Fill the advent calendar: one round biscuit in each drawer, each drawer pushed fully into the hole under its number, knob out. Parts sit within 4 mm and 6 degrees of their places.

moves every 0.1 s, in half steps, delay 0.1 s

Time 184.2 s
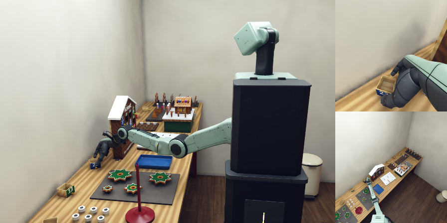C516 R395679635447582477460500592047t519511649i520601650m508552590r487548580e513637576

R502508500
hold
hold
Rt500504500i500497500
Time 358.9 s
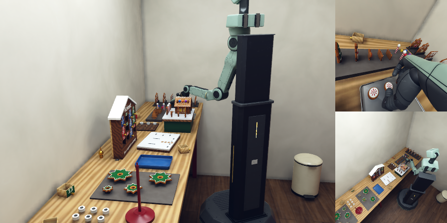C516 R509680872480597486443500582027t522525629i522588630m508553590r487548580e598622793

R500522500
R502530500
R502532500
R500530500
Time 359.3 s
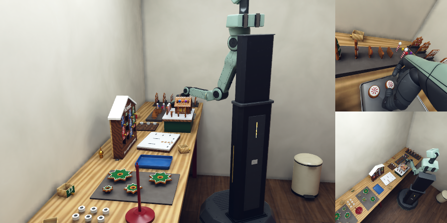C516 R509685872480597486443500582027t522525629i522588630m508553590r487548580e598622793

R500524500
R500514500
R500506500
hold
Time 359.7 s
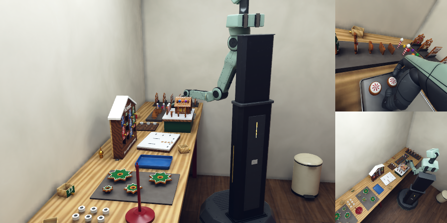C516 R509690872480597486443500582027t522525628i522588630m508553590r487548580e597622794

hold
Rt500502500i500499500
Rt500505500i500495500
Rt500508500i501492500
Rt500510501i501490501
Rt500501500i500499500m500500499r500500499
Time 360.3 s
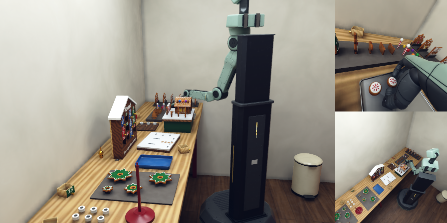C516 R509690872480597486443500582020t522529628i523583630m508553590r487548580e597622794

Rt500500499i500500499m500499496r500500497
Rr500500496
Rt500502500i500498500m500500496
Ri500498500m500500496r500500497
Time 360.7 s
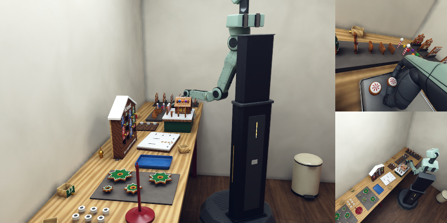C516 R509690872480597486443500582017t522531628i523581630m508552586r487549577e597622794

Rm500500496r500500497
Rt500502500i500497500m500500497r500501497
Rm500501497
R500500500r500501498
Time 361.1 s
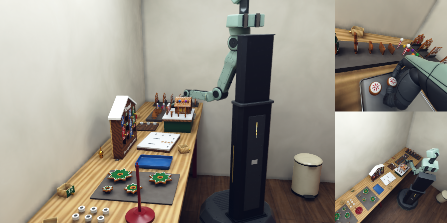C516 R509690872480597486443500582016t522532628i523581630m508552582r487549573e597622794

R500498498
R500496498t500503499
R500492500m500500501
R500488502r500500501
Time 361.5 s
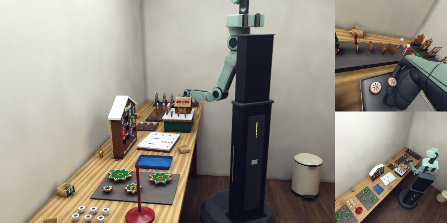C516 R509690872480597486443500582016t522532629i523581631m508553580r487550571e598622793

R500484500t500502500m500500502
R502466500
R504446499
R517428498
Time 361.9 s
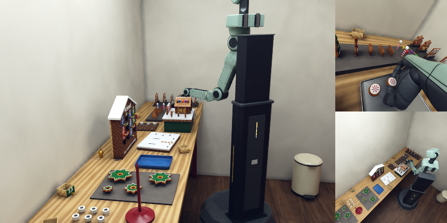C516 R510685872480597486443500582016t522532629i523581631m508553582r487550572e598622793

R528416495
R536410495
R541406494
R541406494
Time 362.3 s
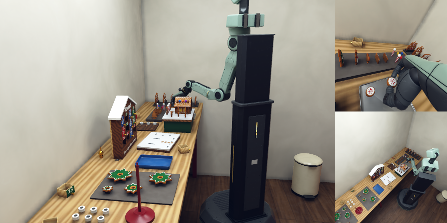C516 R515667871480597487444499583016t522532629i523581631m508553582r487550572e602624790

R537408493t500504499i500496498m500500499
R532416495r500500499
R528428496
R519450497m500500499
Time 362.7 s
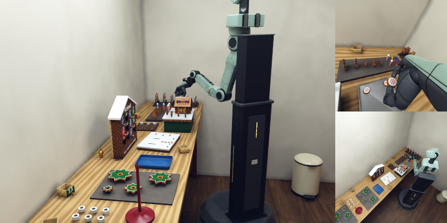C516 R523647870480597487444499583016t522532629i523580630m508553581r487550572e604624790

R513470499
Rt500503499i500497499
R500496500m500500501r500500501
hold
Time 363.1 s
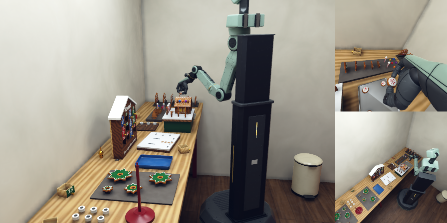C516 R527639869480597487444500583016t522532629i523580630m508553580r487550571e603624792

R500500500
Rr500500501 B500500501
B500500504
B500500510
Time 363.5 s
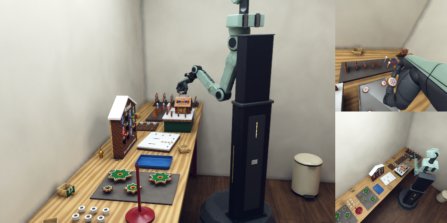C516 R526639869480597486443500582016t522532629i523580630m508553581r487550573e603624792

B500500517
B500500523
R499500498 B500500529
B500500536
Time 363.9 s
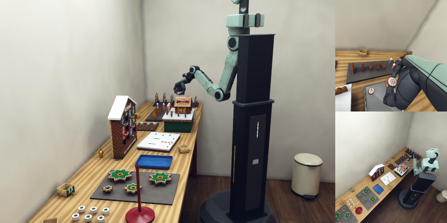C516 R520639863481597485439500579016t522532629i523580630m508553581r487550573e601624791

B500500542
R498500500 B500500546
B500500551
B500500555
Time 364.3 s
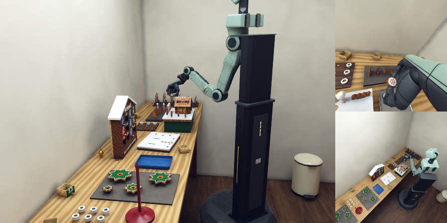C516 R505639847483597483428500570016t522532629i523580630m508553581r487550573e596624787

B500500558
B500500561
R500498498 B500500564
B500500566
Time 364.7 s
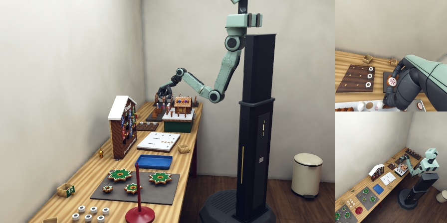C516 R488639822487597480417500555016t522532629i523580630m508553581r487550573e589624780

B500500566
B500500566
B500500566
B500500566
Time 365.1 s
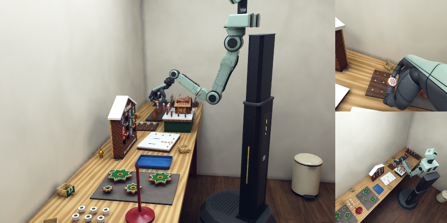C516 R476639791491597478407500537016t522532629i523580630m508553581r487550573e583624772

B500500563
B500500560
B500500557
B500500554
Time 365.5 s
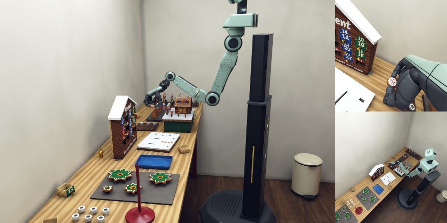C516 R470639761496597476402500518016t522532629i523580630m508553581r487550573e579624762

B500500550
R500500502 B500500545
B500500539
B500500533
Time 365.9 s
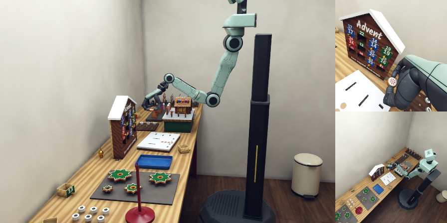C516 R469639737499597476400500503016t522532629i523580630m508553581r487550573e577624754

B500500528
B500500522
R501500502 B500500515
B500500508
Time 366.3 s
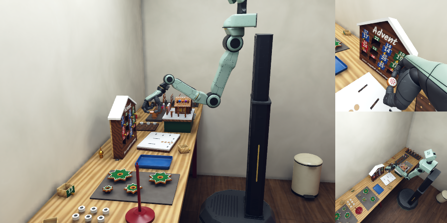C516 R471639724501597476400500495016t522532629i523580630m508553581r487550573e576624749

R500500502
hold
hold
hold
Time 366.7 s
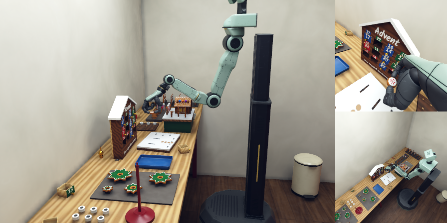C516 R471639723501597476400500494016t522532629i523580630m508553581r487550573e576624749

R508504492500502500500
R520510484500506500500
R538520470500510500500
R552530455500514500500
R565538446500518500500
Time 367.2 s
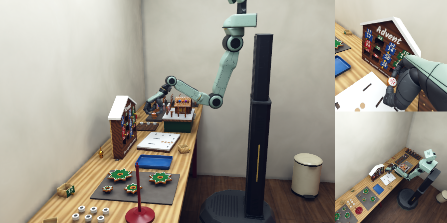C516 R475642720500597476400500499016t522532629i523580630m508553581r487550573e582625748

R573540440500522500500
R575540436500522500500
R576542434500520500500
R575542436500520500500t501503499
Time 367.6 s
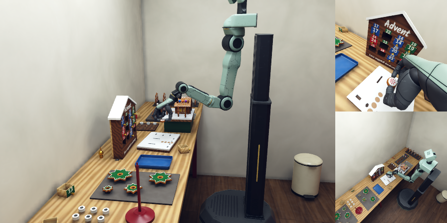C516 R491650706496597476401500515016t522532629i523580630m508553581r487550573e598628747

R575540436498522500500r500500499
R575540436498522500500m500500499
R573538440499520498500
R565536444499518498500r500500499
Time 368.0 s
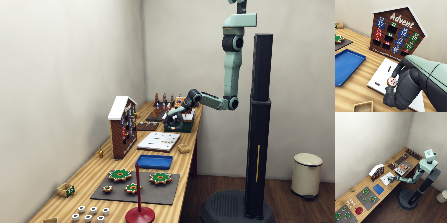C516 R508659692492597477405499531016t523532629i523580630m508553581r487550572e608629750

R555536452500516498500
R537536466500510498500
R519536482499504498500
R507532496t500503499
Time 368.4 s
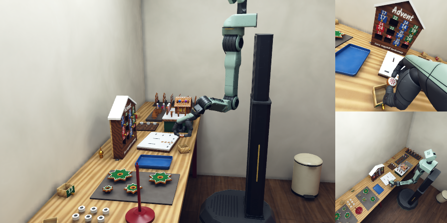C516 R520667682489597479410499543016t523532629i523580630m508553580r487550571e608629751

R502526500i500498499
R500516500m500500501r500500501
R500506500
hold
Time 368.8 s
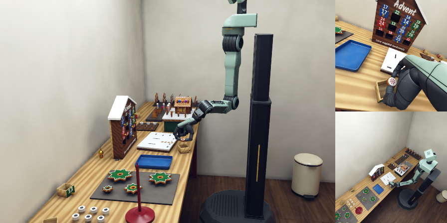C516 R521673681490597478410500543016t523532629i523581630m508553581r487550571e609629751

hold
R500502500500504500500
R500508498500508500500
R500516492500510500500
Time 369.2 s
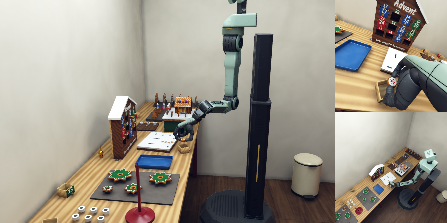C516 R521674681490597478410500544016t523532629i523581630m508553581r487550572e609629751

R501522488500512500500
R500522492500510502500
R500522498500506500500
R502518500
